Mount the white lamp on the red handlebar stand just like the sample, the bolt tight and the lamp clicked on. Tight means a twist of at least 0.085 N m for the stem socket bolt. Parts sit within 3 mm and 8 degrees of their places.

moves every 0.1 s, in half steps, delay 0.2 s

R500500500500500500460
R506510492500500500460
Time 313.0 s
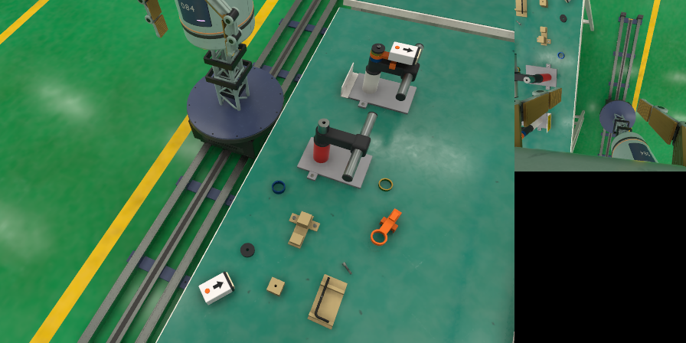C558 R452647432500600500410500543176e443477512

R518526477500502500460
R530548462500502500460
R541562450500504500460
R546570443500506500460
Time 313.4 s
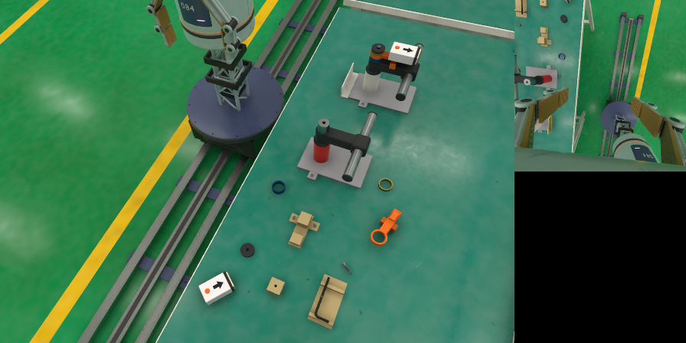C558 R455651429500600500410500544145e444478509

R548574439499506498460
R546574440497504500460
R545572442496504498460
R548572442496504498472
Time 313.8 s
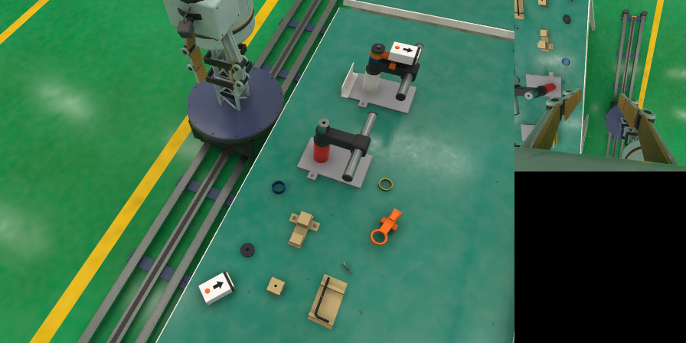C558 R464666417499600502412499547087e451489491

R546574440496506498500
R546574440496506498500
R546574440496506498500
R545574442
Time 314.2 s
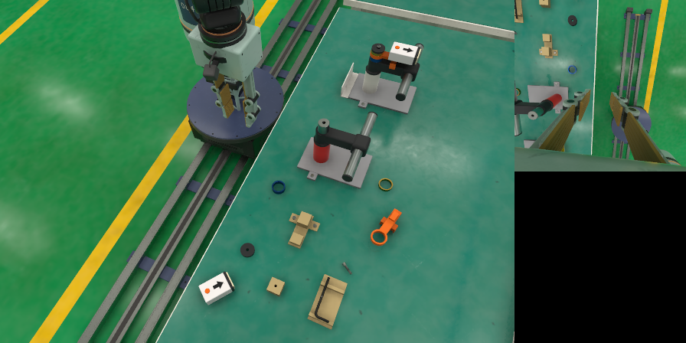C558 R474682404499600502414498551052e458502475

R545576442496504498500
R546576443495506497500
R546576443495506497500
R542572447496506498500
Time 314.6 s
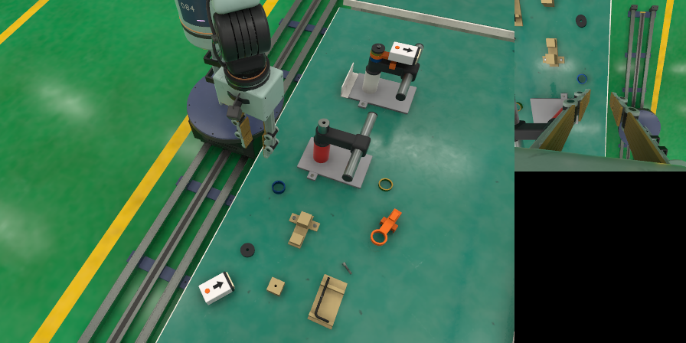C558 R484697392499600502416498554052e466517461

R535564452
R527552464494504500500
R519540476
R510524487
